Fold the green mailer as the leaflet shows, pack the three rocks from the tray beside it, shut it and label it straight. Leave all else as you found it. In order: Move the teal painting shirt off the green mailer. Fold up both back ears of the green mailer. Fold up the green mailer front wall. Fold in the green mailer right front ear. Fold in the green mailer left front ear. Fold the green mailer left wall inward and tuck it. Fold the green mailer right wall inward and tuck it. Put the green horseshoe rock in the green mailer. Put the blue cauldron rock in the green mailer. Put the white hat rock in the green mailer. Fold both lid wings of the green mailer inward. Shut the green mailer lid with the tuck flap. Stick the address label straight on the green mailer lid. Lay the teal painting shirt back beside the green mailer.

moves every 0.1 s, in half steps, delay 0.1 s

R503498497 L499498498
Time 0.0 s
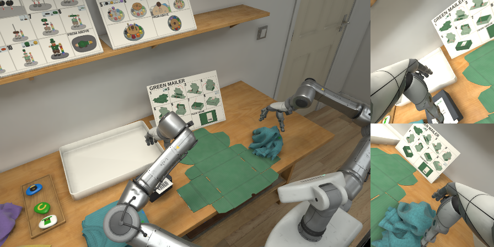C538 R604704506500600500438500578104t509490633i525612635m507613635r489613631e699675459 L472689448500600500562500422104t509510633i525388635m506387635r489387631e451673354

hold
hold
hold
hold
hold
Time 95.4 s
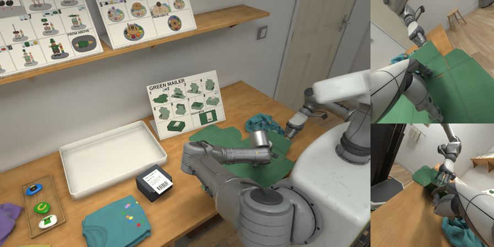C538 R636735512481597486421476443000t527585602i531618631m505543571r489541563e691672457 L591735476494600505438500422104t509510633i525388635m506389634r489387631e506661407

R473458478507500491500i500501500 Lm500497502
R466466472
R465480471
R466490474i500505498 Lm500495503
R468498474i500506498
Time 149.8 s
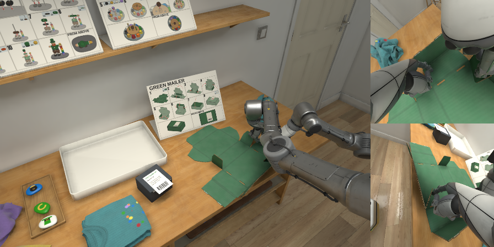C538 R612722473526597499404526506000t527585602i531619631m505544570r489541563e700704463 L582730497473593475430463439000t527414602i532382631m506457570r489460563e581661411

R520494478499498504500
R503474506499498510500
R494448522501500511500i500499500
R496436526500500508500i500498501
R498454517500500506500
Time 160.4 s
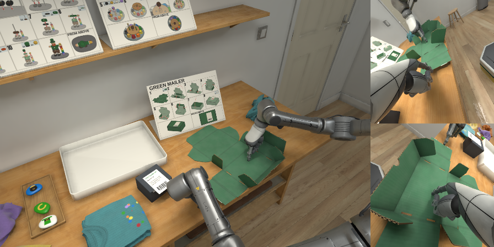C538 R586729487533593518418537456000t527585602i531619632m505544570r489541563e673686475 L511733413500600501442501418000t527414601i530385632m506457570r489459563e540680322

R504516498i501506496 L506492505515500489500i502484493
R506516500i501507496 L509492508516500488500i502484493
R507516501i502510495 L512492511516500488500i502484493
R509516502 L518492513515500489500i502485493
Ri502509496 L522492520514500491500
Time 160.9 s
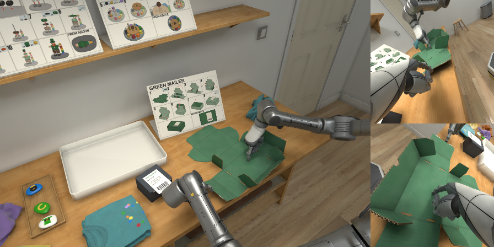C538 R586729487533593518418538456000t527585602i531620630m505544570r489541563e673686475 L511730414509599513443516419000t527414601i532381631m506457570r489459563e542682320

L518492516508498494500i501492495
Ri501507497 L510496509i500496498
R506516497 Li500499500
Ri500506497 Li499506503
Ri500505498 Li499504501
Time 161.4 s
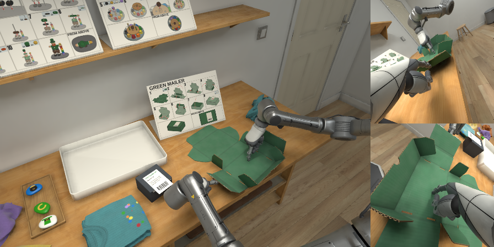C538 R587729488533593518418537456000t527585602i532622629m505544570r489541563e673686475 L515729417514597520445524420000t527414601i533367625m506457570r489459563e543684320

Ri500504498 Li499505502
L500498500i499504502
Ri500504499 L499498501i499505502
Li500502501
Ri500503499 Li500502501
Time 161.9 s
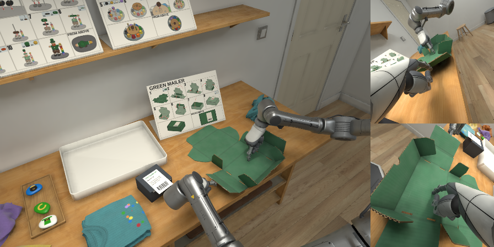C538 R587729488533593518418537456000t527585602i531622630m505544570r489541563e673686475 L515729417514597520445524420000t527414601i531378629m506457570r489459563e543684320

hold
Li500502501
Ri500502499 Li500502501
Ri500501500 L511488512501500499500
L529470534
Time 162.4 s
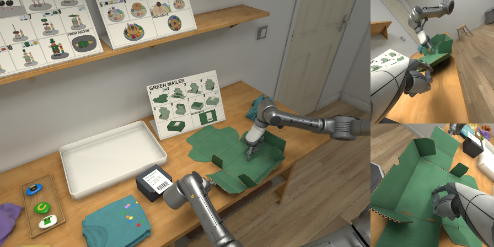C538 R587729488533593518418537456000t527585602i531621630m505544570r489541563e673686475 L514729417514597520445524420000t527414601i531382631m506457570r489459563e543684320

Ri500501500 L542452549504500498500i500499499
Ri500501500 L548442551
L552440550i500498499
L555446550
L556450551496500502500i500498499
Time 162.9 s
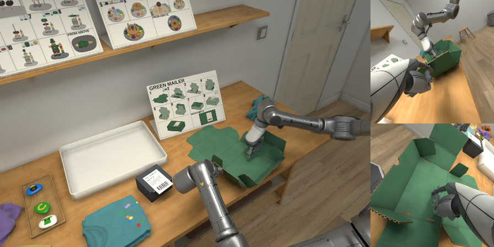C538 R587729488532593518418537456000t527585602i531620631m505544570r489541563e673686475 L523719427514597522445526421000t527414601i531383631m506457570r489459563e543684324

L556448551489500506500i500497499
Ri501501499 L553440548485502511500
L546432544484502512500
Ri500500499 L546432544482500514500
Ri500499500 L553440548479500514500i500498499
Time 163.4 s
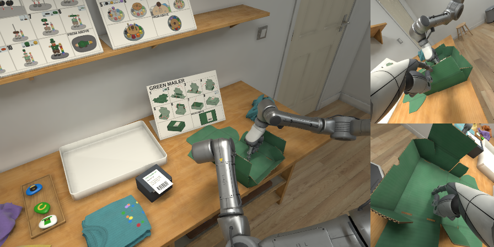C538 R587729488532593518418537456000t527585602i531621630m505544570r489541563e673686475 L537703440508599512443514419000t527414601i531382631m506457570r489459563e539678335

R508492500 L547458543482500511500i500500501
R508446500 L527480524490500508500i500501501
R500400503503500497500i500498501
R497378506499496501500
R491396524493490510500
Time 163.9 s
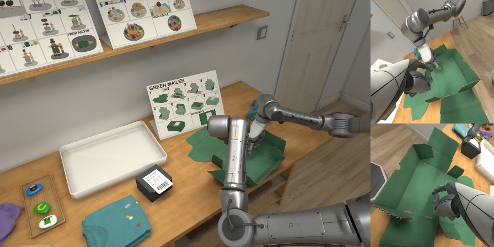C538 R587723488534592519419539456000t527585602i531620630m505544570r489541563e672683477 L546694448500600499443499418000t527414601i531381631m506457570r489459563e536672347

R477438561483480525500
R466480585473474535500
R458510588470474543500
R462520571474480538500
R480512534486490522500
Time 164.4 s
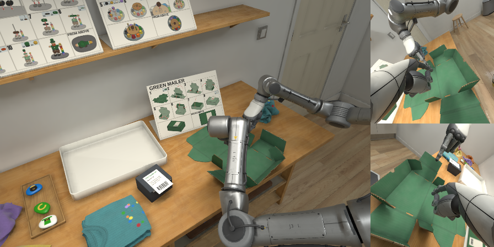C538 R579707503510599506422511438000t527585602i531619631m505544570r489541563e669673483 L545694448500600500443500418000t527414601i531381631m506457570r489459563e536672347

R496502504
hold
hold
hold
hold
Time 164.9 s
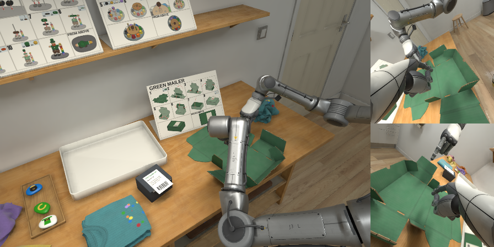C538 R576709507500600500425500434000t527585602i531618631m505544570r489541563e667671484 L546694448500600500443500418000t527414601i531381631m506457570r489459563e536672347

R503498500
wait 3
L501498499
hold
Rt498495507i499499501m500499502
Rt493472525i497497502m500500522r500496511
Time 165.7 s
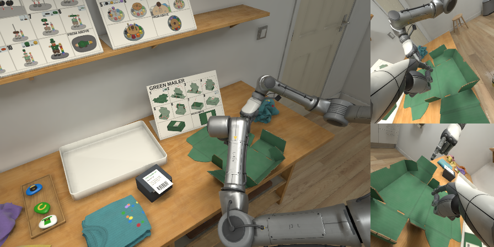C538 R576709508500600500425500434000t527585602i531618631m505544570r489541563e667671484 L545694448500600500443500418000t527414601i531381631m506457570r489459563e536672347

Rt488444534i495497503m500523553r499507545
Rt485422524i495495503m501557560r498543565
Rt489439509m501566540r501572552
Rt494462498r500566521
Rt497482496m500520500
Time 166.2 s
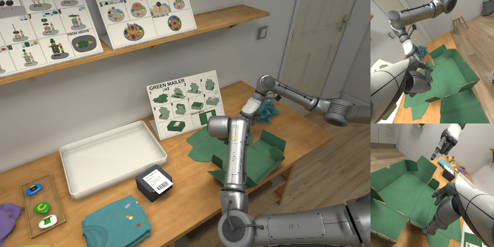C538 R576709508500600500425500434087t511504636i525613635m506601636r489592633e667671484 L545694448500600500443500418000t527414601i531381631m506457570r489459563e536672347

Rt499489497m500507499
hold
Lt498506507i499501500m500501503r500500501
Lt494523522i497503501m500502519r500504511
Lt487563535i495505503m500477554r499494544
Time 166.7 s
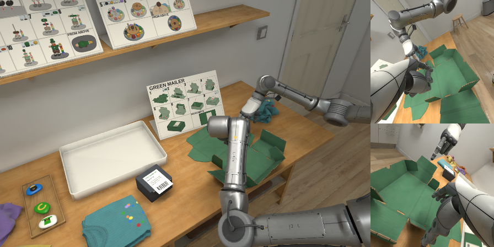C538 R576709508500600500425500434104t509490633i525613635m506613635r488613631e667671484 L545694448500600500443500418000t527417605i530382632m505458571r489460564e536672347

Lt485579526i495506503m501443561r499456565
Lt488570508i497504502m501432542r500428552
Lt494540496m501459512r500433522
Lm500479500r500472503
Lr500489498
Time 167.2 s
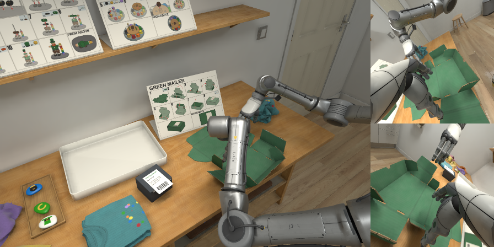C538 R576709508500600500425500434104t509490633i525613635m506613635r488613631e667671484 L545694448500600500443500418099t509507634i525387635m506395636r488392633e536672347

hold
R509506502t501507501i500494501m500497500r500496500 L520508505t501495501i500506501m500505500r500499499
R520522510t502510501i500491501m500493500r500493500 L559528518501502501500t501493501i500508501m500508500r500505500e524532521
R525538514t502512501i500489500m500490500r500490500 L591546528m500505500r500509500e538548529
R518550510t502511500i500490500m500489500r500490500 L602558530503504503500t501496500i500504500m500505500r500504500
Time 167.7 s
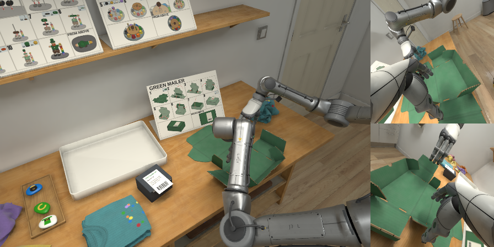C538 R577711509500600500425500434096t510496634i525607636m506609635r489609631e668672484 L550697449500600500442500418095t510505634i525393636m506393635r488390632e538675348

R509550502t502510500i500490500m500490500r500490500 L585572526503504503500t501497500i500504500r500504500
R503542497t502510500i500490500m500490500r500490500 L552596514t500497500i500501500m500502500r500503500
R500532497t502510500i500489500m500489500r500489500 L523604505t500488501i500506501m500504500
R500526497t502511500i500489500m500489500r500489500 L508598500t500499500i500501500m500501500r500501500
R501518499t502510500i500489500m500489500r500489500 L501584499501500501500t500495500i500503500m500502500
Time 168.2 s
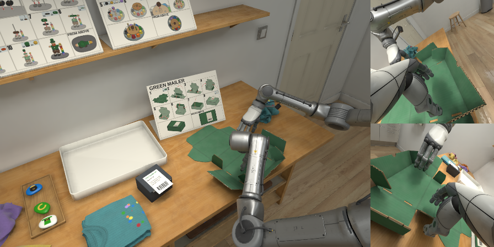C538 R579723510500600500425500434059t513514634i525588636m506590635r489591631e669675482 L568721455498600501441500420079t511495635i525400636m506399635r489398631e549687351

Rt501509500i500489500m500489500r500489500 L501568499t499505499i500498499m500499500
Rt501508500i500494500m500489500r500489500 L503546497
Rt501507500i500495500m500495500r500495500 L500520497
Rt500502500i500496500m500495500r500495500
Rt500502500 L500498497
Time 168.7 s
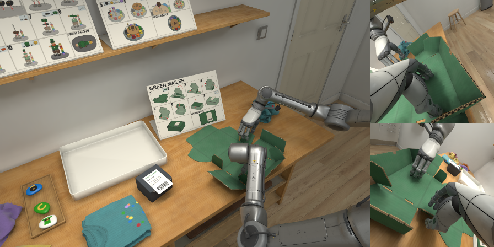C538 R579725510500600500425500434032t515527634i525575636m506576635r489576631e668676481 L568734455498600502440500420083t511499634i525399635m506399635r489398631e553693349

Rt500503499i500497499
Rt500499500i500499500
Rt499500500
R503496494t500505499i499497499m500498499
R503494494t500501500i500501500m501500500
Ri500501500
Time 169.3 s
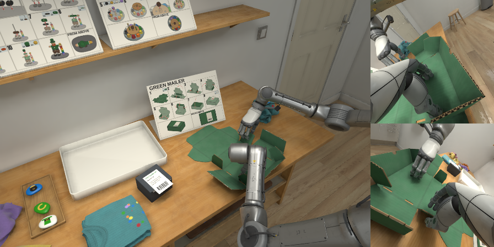C538 R579725510500600500425500434025t515530633i524571635m506572635r489573631e669676481 L568734455498600502440500420084t511499634i525399635m506399635r489398631e553693349

hold
R501498499
Ri500499500m500499500r500499500
R495502493t500503500i500496500m499495500r500495500 L501504499
R491506486 L503510497
R488506484i500496500m500495500r500495500 L501516496
R488506484t500503500i500496500m500495500r500495500 L500520497
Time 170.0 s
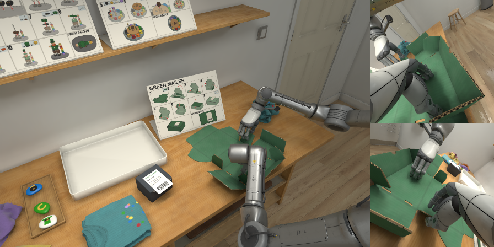C538 R578726509500600500425500434022t515531634i525569635m506569635r489569631e668676481 L568735455498600502440500420084t511499634i525399635m506399635r489398631e554693349

R491504489i500496500m500495500r500495500 L500526497m501500501
Rt500503500i500496500m500495500r500495500 L500532497
Rt500503501i500495500m500495500r500495500 L500534497m501499501
Rt500503500i500495500m500495500r500495500
Rt501504500i500495500m500495500r500495500 Li500498500
